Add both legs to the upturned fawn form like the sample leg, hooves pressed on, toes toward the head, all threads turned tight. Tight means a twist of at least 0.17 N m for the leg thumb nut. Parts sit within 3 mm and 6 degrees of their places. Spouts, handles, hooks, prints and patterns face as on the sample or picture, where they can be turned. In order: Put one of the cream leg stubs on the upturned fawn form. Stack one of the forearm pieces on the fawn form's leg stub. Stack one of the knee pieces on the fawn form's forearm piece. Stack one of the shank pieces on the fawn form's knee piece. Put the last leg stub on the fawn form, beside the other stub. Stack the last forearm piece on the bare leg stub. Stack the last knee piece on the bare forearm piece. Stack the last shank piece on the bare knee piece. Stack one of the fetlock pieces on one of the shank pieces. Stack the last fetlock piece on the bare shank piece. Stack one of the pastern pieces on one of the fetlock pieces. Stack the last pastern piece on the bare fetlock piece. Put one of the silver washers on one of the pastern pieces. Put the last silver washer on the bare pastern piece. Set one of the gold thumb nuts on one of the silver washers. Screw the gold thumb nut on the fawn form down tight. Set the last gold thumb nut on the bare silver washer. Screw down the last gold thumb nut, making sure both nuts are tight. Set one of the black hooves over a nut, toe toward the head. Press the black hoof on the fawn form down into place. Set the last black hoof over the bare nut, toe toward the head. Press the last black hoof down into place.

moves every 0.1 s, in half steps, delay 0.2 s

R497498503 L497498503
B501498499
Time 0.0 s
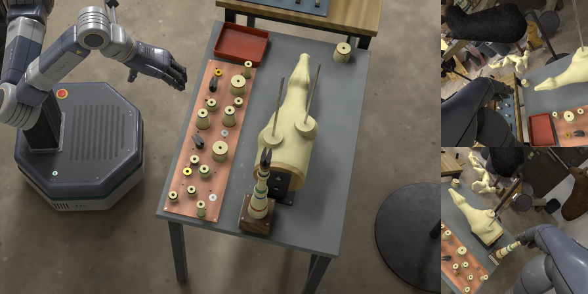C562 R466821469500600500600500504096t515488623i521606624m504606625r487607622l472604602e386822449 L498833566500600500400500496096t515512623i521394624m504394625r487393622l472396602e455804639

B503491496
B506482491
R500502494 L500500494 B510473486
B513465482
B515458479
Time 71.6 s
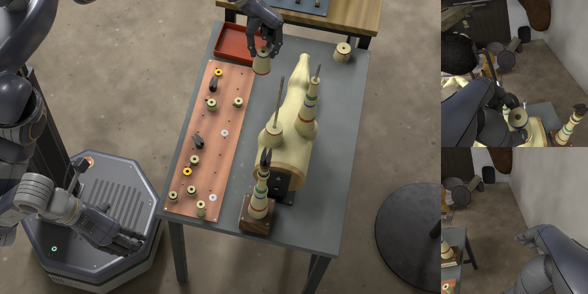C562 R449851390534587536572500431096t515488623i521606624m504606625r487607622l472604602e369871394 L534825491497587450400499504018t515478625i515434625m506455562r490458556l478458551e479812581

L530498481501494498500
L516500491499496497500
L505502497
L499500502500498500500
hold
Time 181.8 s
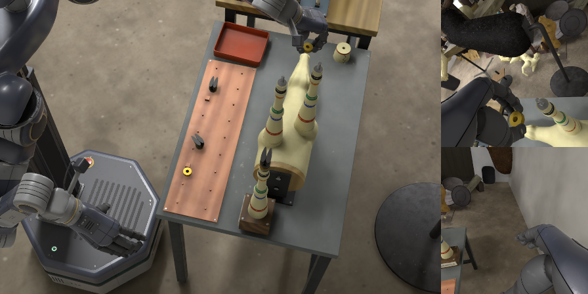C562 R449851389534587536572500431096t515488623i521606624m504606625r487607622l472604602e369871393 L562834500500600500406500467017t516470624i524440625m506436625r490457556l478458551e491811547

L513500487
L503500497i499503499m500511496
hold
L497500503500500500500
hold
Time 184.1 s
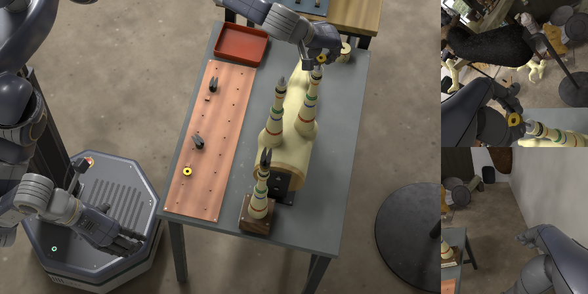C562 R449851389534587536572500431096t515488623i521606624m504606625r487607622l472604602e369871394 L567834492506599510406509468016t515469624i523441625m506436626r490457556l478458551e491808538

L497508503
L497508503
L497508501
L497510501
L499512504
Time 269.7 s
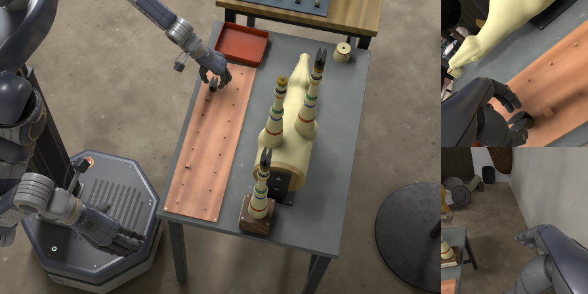C562 R449851390534587536572500431096t515488623i521606624m504606625r487607622l472604602e368871393 L499953554500600500403500526032t515477625i524431626m507429625r490460566l479461560e417862596

Lt500495500i500506500m500505500
Lt500495500m500505500
L498500499t500500499i500501499m500505500
Lt500498499i500503499m499500500
Lt500492498i499506498m500502499r500500499l500500499
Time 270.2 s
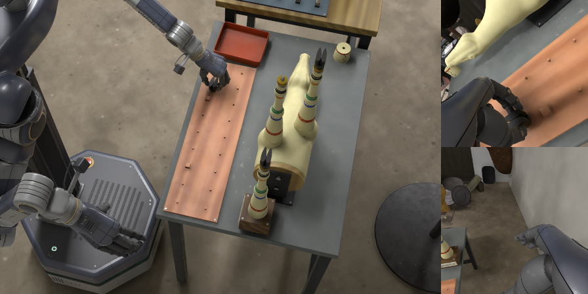C562 R449851389534587536572500431096t515488623i521606624m504606625r487607622l472604602e368871393 L499955554500600500403500526022t515474625i524437626m507436625r490460566l479461560e417863595

Lt501485497i499508498m500503498r500500497l501500497
Lt502482496i498509498m500506498
Lr500500497l501499497
L500494500t502484496m499506498r500500497l501500497
L500474500t502485496i499510497
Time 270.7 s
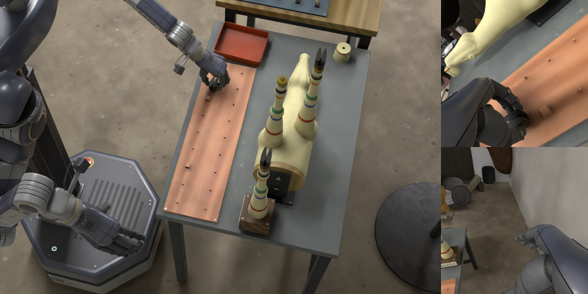C562 R449851390534587536572500431096t515488623i521606624m504606625r487607622l472604602e368871393 L499955554500600500403500526020t514472624i524437626m506436625r490460563l479461557e417863595

L501450498r500500497l500500498
L504422493
L510402484r500499497l500500498
L516398472e516470520
L522404459500498500500r500499498l500499498e530480512
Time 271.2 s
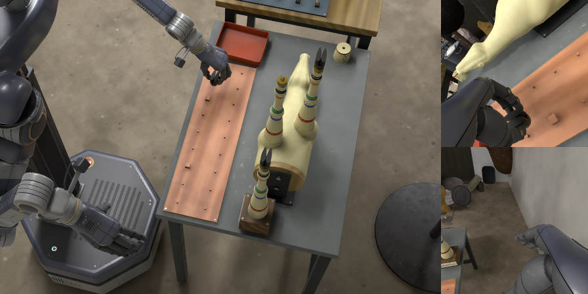C562 R449851390534587536572500431096t515488623i521606624m504606625r487607622l472604602e368871393 L501939552500600500403500526020t514472624i525437626m506436625r490460559l479461554e416857600

L527406452e540488505
L529408453
L529408453i498510497m500507497r499499499l500499499
L529408453
L529408453
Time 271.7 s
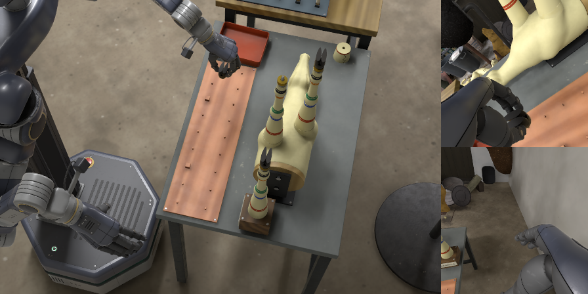C562 R449851389534587536572500431096t515488623i521606624m504606625r487607622l472604602e368871394 L507915541500600500403500525020t514472624i525437626m506436625r490459557l478460552e424854602

L527408450t503485496r500498499l500499500e579474491
L527408450e582466488
L529408453e582462481
L529408453500498500500e582458477
L529408453e581454473
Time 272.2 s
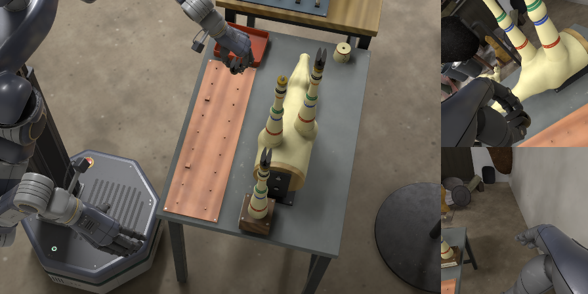C562 R449851390534587536572500431096t515488623i521606624m504606625r487607622l472604602e368871394 L517887526500600500403500525020t515472625i524437626m506437625r490457556l478458551e448845599

L529408453e576450469
L529406453e572446463
L529406453e567442459
L527408452e562440455
L527408452e557438450
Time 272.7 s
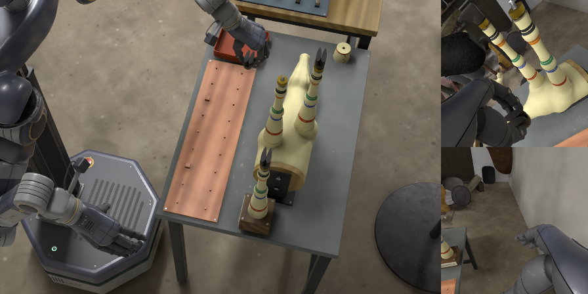C562 R449851389534587536572500431096t515488623i521606624m504606625r487607622l472604602e368871394 L525862513500600500403500524020t515472625i524437626m506437625r490457556l478458551e469831589

L529408453e549442449
L529410451498498499500e544440445
L532416450
L534432442
L538452437
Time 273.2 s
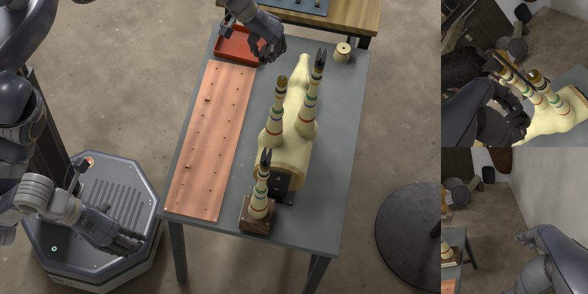C562 R449851389534587536572500431096t515488623i521606624m504606625r487607622l472604602e368871394 L534837499500600499403500523020t515472625i524437626m506437625r490457556l478458551e482814574

L534476442
L528492455
L518500470
L510502484
hold
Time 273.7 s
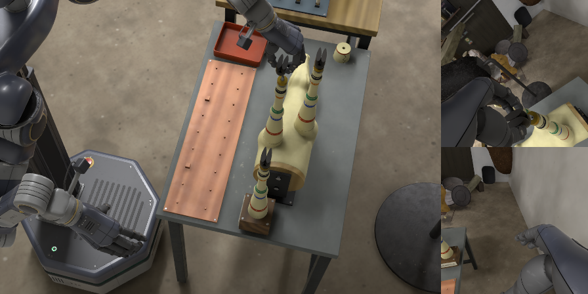C562 R449851389534587536572500431096t515488623i521606624m504606625r487607622l472604602e368871394 L543831484499600500403500523020t515472625i524437626m506437625r490457556l478458551e489809559

L499500502
hold
hold
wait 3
L495498503
hold
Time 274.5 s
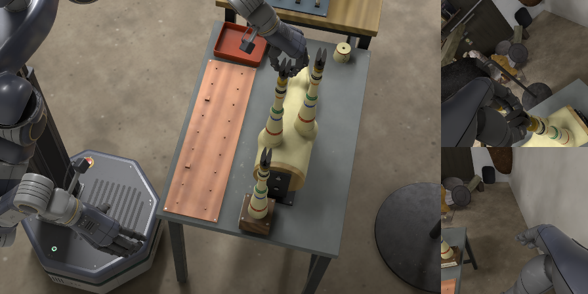C562 R449851389534587536572500431096t515488623i521606624m504606625r487607622l472604602e368871394 L543831483500600499403500523020t515472625i524437626m506437625r490457556l478458551e489809558

hold
hold
L499502504500498500500
L499504504497492501500
L499506504497490501500e501498498
L497508501
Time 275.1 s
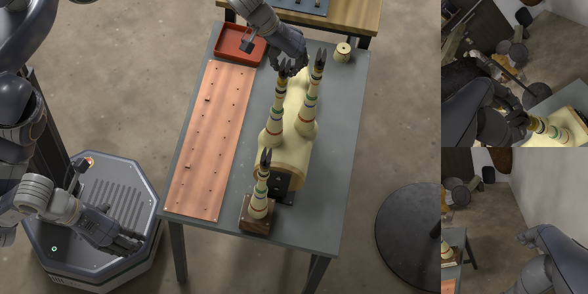C562 R449851389534587536572500431096t515488623i521606624m504606625r487607622l472604602e368871394 L543832484500600499402500520020t515472625i524437626m506437625r490457556l478458551e489809558

L497508503500496500500t501485496i498511497m500506498
L497510503500498500500
L497508501
L499508502
hold
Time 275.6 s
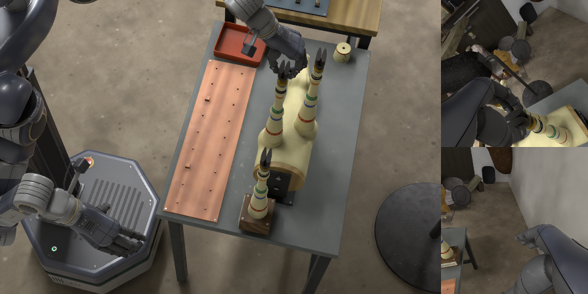C562 R449851389534587536572500431096t515488623i521606624m504606625r487607622l472604602e368871394 L543834484499600498401500517020t514472625i524438626m506436625r490457556l478458551e489810558

L497502503
hold
hold
L497500501500498500500
hold
L499500504500498500500
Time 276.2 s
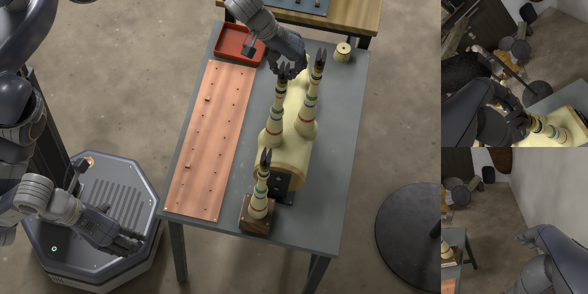C562 R449851389534587536572500431096t515488623i521606624m504606625r487607622l472604602e368871394 L543835484500600498401500517020t514472625i524438626m506437625r490457556l478458551e489810558

L499500504500498500500
L499500502500498500500
hold
L497500503
Lt503485496i498511496
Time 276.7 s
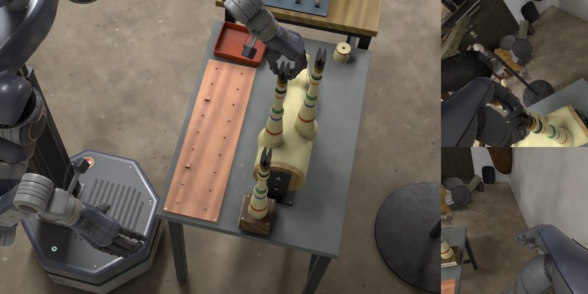C562 R449851389534587536572500431096t515488623i521606624m504606625r487607622l472604602e368871394 L543835484500600498401500515020t514472625i524438626m506437625r490457556l478458551e489810558

Lt503488497i498508497m500505498
Lt501496499i499503499m500502499
Lt500501500i500499500m500499500
Lt499502500i500498500m500497500
Lt499503500i500497500m500496500
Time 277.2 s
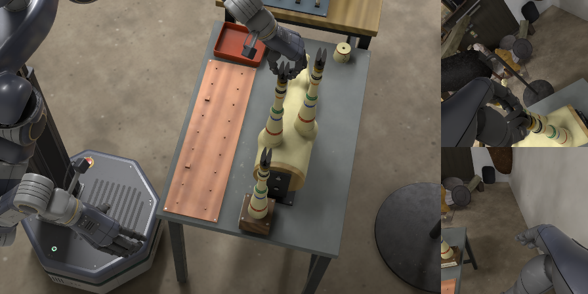C562 R449851389534587536572500431096t515488623i521606624m504606625r487607622l472604602e368871394 L543835484500600498401500515021t515473625i524437626m506437625r490457556l478458551e489810558

Lt500504500i500496500m500495500
Lt500505500i500491500m500494500r500502503l501502503
Lt501503500i500493499r500501503l500501503
Li500496499r500502506l500501504
Lr500501504l500501502
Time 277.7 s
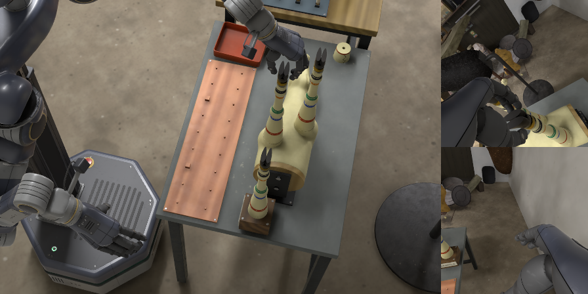C562 R449851389534587536572500431096t515488623i521606624m504606625r487607622l472604602e368871394 L543835484500600498401500515035t515479625i524428626m506429625r490458558l478459553e489810558

Ll501502504
Lt500499500r500500502
Lr500500502l501501503
Lr500500502
Lr500500502
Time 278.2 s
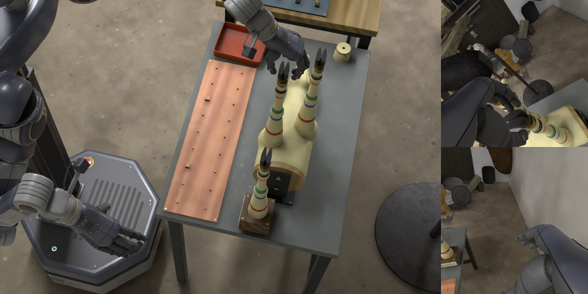C562 R449851389534587536572500431096t515488623i521606624m504606625r487607622l472604602e368871394 L543835484500600498401500515035t515478625i524428625m507428625r490459564l479462559e489810558

L498500499r500500502l500499501
L494506492498502493500
L489514482499506485500
L487518477499508478500
L486520474498508476500e499516508
L488518479498506482500e500508506
L493514489499504491500e499508502
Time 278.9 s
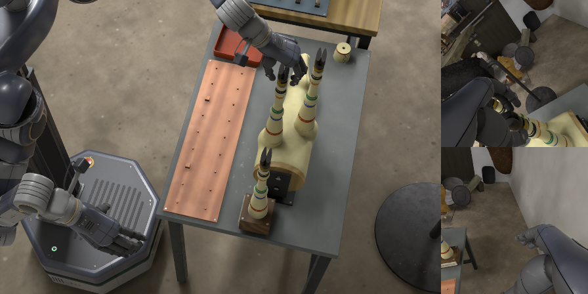C562 R449851389534587536572500431096t515488623i521606624m504606625r487607622l472604602e368871394 L542838479512599497403512519035t515478625i524428625m507428625r490459566l479461559e489814559

L496514499
L497518501
L497526503r500501501
L497536503
L497542503
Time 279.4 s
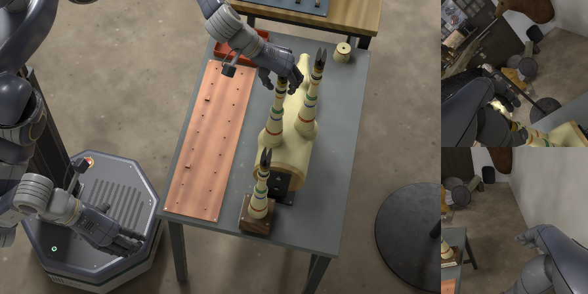C562 R449851389534587536572500431096t515488623i521606624m504606625r487607622l472604602e368871393 L541841477519598496404519522035t515478625i524428625m507428625r490459565l479461559e488815560

L497546503
L497548503r500502503
hold
Lr500503504
hold
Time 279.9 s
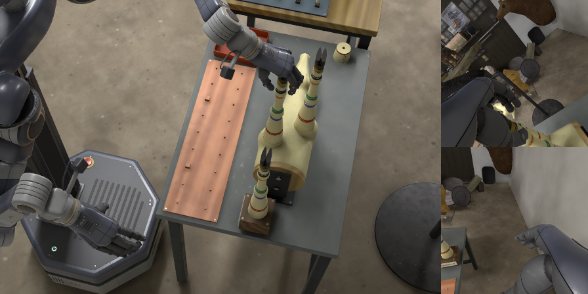C562 R448851389534587536572500431096t515488623i521606624m504606625r487607622l472604602e369871394 L541842477521598497405522523035t515478625i524428625m507428625r490458564l479461559e489816559

L497542503r500504504
L495522503
L495496503r500503504e499496502
L497454503r500503504e498474499
L492412506e500452494
L474400514497500503500r500499500e497452503
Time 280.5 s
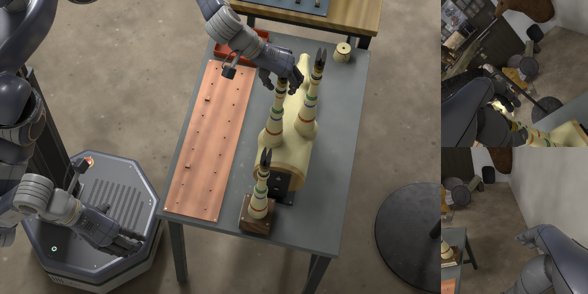C562 R450851389534587536572501431096t515488623i521606624m504606625r487607622l472604602e368871394 L541840477517598498404518522035t515478625i524428625m507428625r490462567l479461559e489813559

L458416526500500506500r500497498e493456508
L439452543502500511500e488474528
L424482557504500514500r500499499e485488539
L423492558504500514500e483494545
L427496553504500514500
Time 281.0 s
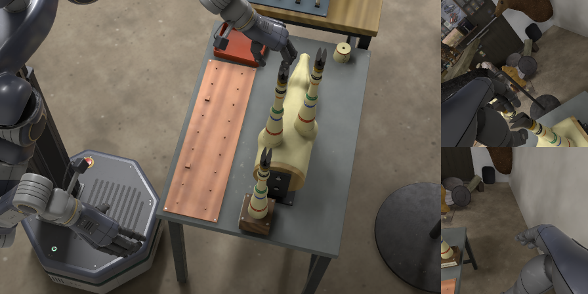C562 R449851389534587536572500431096t515488623i521606624m504606625r487607622l472604602e368871393 L533821482513599497403513522035t515478625i524428625m507428625r490460567l479461559e487804562

L438496545502500513500
L451496532502500511500e485486526
L468498521e483476524
L480500514e488484517
L489500507501500503500e495494509
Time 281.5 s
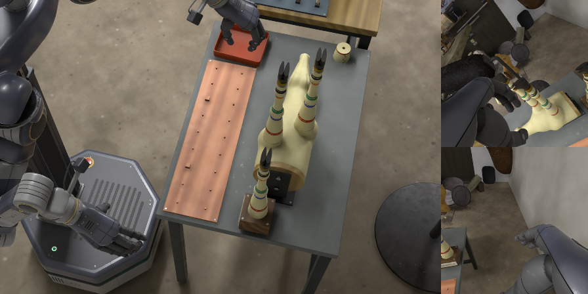C562 R449851389534587536572500431096t515488623i521606624m504606625r487607622l472604602e368871394 L514819495501600500403501522035t515478625i524428625m507428625r490460567l479461559e482801573

Le499496502
hold
hold
hold
hold
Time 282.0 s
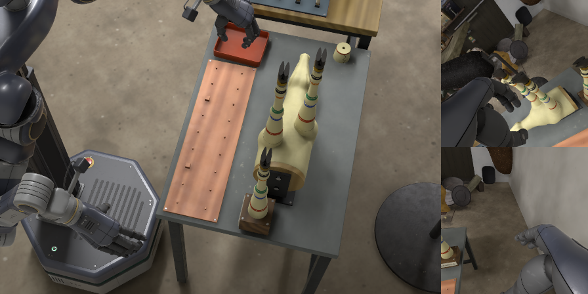C562 R449851389534587536572500431096t515488623i521606624m504606625r487607622l472604602e368871394 L512819496500600500402500522035t515478625i524428625m507428625r490460567l479461559e481799574

hold
hold
hold
hold
hold
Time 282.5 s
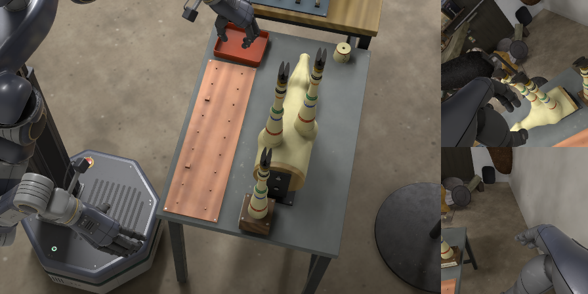C562 R449851389534587536572500431096t515488623i521606624m504606625r487607622l472604602e368871394 L512819496500600500403500522035t515478625i524428625m507428625r490460567l479461559e481799574

hold
hold
hold
hold
hold
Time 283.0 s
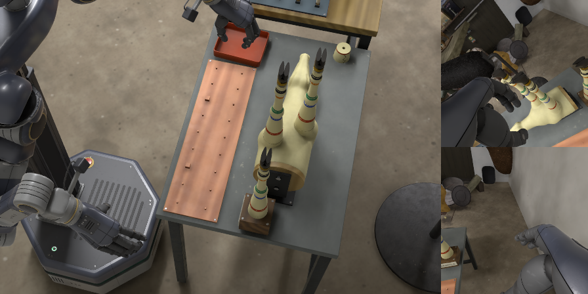C562 R449851389534587536572500431096t515488623i521606624m504606625r487607622l472604602e368871394 L512819496500600500402500522035t515478625i524428625m507428625r490460567l479461559e481799574

done
